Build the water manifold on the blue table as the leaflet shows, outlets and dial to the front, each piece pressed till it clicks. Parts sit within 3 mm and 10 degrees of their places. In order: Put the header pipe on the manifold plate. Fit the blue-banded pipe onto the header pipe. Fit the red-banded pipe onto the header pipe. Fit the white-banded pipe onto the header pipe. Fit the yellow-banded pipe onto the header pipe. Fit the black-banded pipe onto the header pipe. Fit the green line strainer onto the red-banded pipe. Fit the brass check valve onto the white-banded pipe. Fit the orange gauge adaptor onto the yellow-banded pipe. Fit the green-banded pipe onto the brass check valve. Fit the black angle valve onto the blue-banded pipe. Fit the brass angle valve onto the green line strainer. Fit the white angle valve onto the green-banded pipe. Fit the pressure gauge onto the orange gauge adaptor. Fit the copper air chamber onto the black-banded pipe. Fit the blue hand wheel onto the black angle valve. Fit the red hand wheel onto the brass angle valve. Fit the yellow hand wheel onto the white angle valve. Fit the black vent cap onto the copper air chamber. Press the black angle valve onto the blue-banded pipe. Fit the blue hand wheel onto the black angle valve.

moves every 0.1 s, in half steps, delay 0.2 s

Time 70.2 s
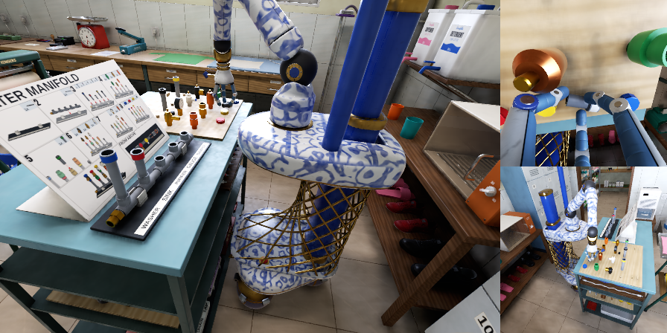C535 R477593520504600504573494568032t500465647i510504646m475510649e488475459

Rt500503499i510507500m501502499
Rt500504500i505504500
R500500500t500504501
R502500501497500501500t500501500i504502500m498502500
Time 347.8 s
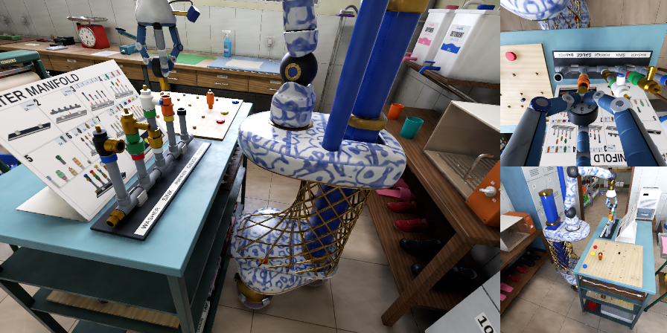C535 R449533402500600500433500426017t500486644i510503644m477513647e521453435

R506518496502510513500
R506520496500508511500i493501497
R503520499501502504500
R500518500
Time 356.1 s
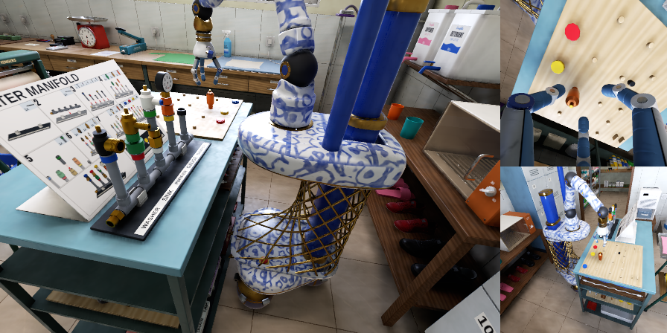C535 R459568503500600499401500514064t500460647i534520646m465520646e516462466

R504518536
R502510518
hold
hold
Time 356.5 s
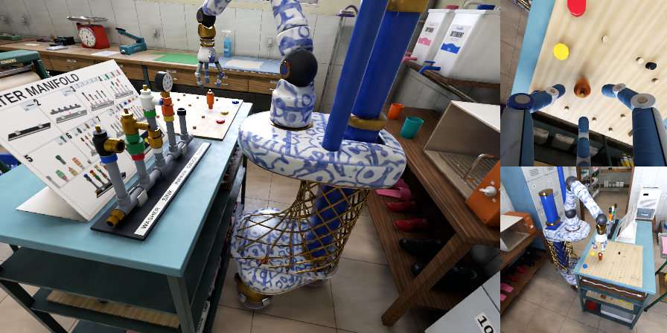C535 R460573515500600500402500520064t500460647i534520646m465520646e514466473

hold
hold
R500522500t500505500i496498500m504498500
R500546500
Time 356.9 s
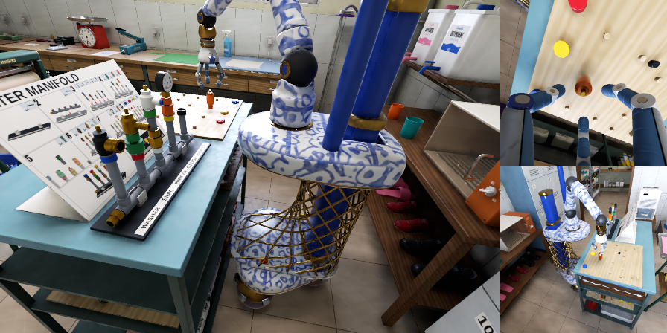C535 R460574515500600500402500520064t500460647i534520646m465520646e514467473

R500554500t500505500i496498500
R500544500t500505500i496498500m504498500
R500530500t500505500i496498500m504498500
R500516500t500505500i496497500m504498500
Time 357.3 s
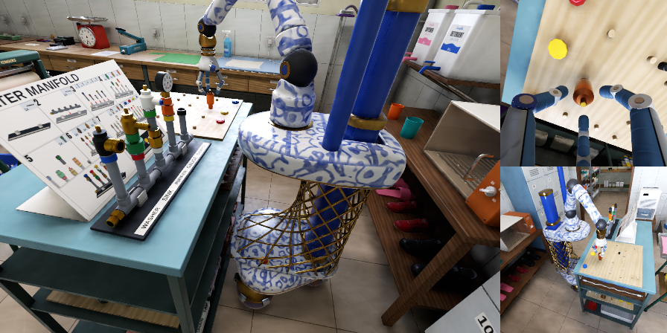C535 R460583516500600500402500520054t500465647i530518646m469518646e512469476

R500506500t500505500i496497500m504498500
Rt500505500i496497500m503498500
Rt500505500i496498500m503498500
Rt500505500i496498500m503498500
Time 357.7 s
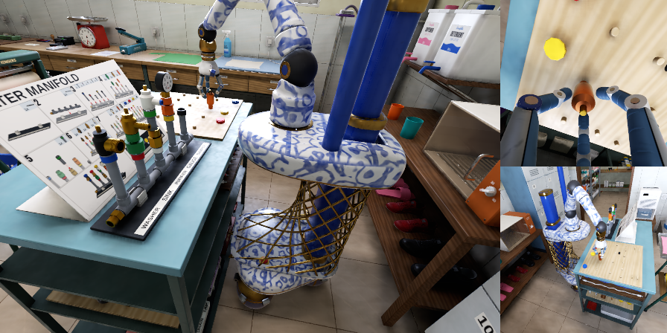C535 R460586516500600500402500520043t500472647i526515646m473516646e510471478

Rt500505500i496498500m503498500
Rt500505500i496498500m503498500
Rt500500499i501500500m503498501
Rt500502499i499499499m501500500
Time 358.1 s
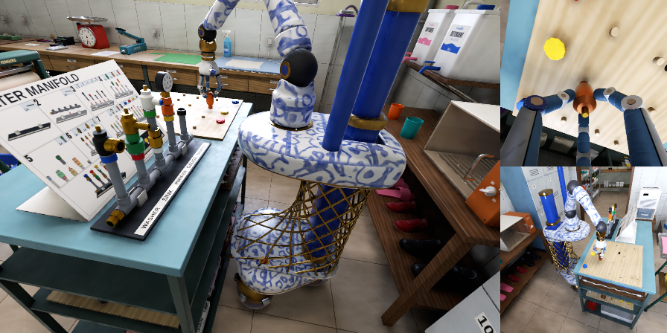C535 R460586516500600500402500520034t500477647i522513647m477513646e510471478

Rt500510496i488493495m510494496
Rt500517493i480489490m517490491
Rt500516493i480488490m518489490
hold
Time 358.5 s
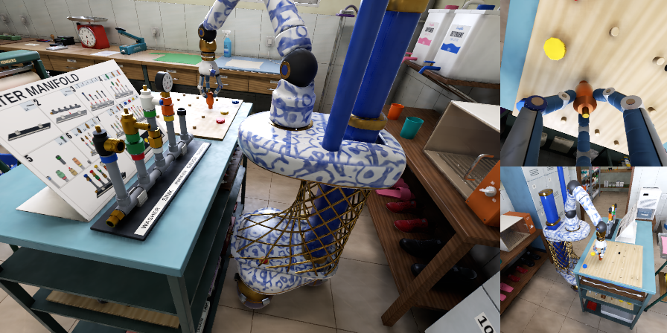C535 R460586516500600500402500520031t500479646i521512646m478513646e510471478

hold
hold
R499472496
R500444489
